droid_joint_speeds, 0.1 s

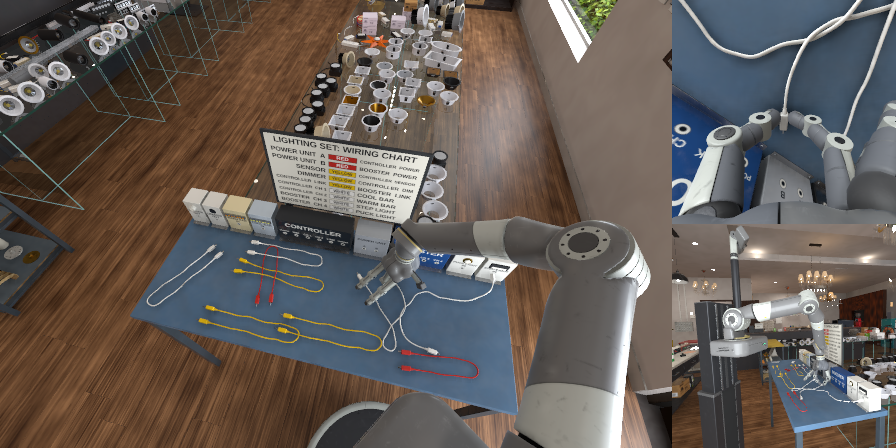R joints -14 75 45 96 -91 51 -81, 440 415 24, 4 3 -100, -97 25 -3, 9, tips 0 -17 176, 30 125 157, 0 16 178, -30 125 157. Torso joints 929. Base. Head 48 54. Camera -12 211 969, 39 44 -81, 75 -67 0

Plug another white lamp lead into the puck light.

[0.00, 0.00, 0.00, 0.00, 0.00, 0.00, 0.00, 1.00, 0.000, 0.080, -0.038, 0.000, -0.031, 0.023, 0.000, -0.126, -0.063, 0.000, -0.031, 0.024, 0.000, 0.000, 0.000, 0.00, 0.00, 0.00]
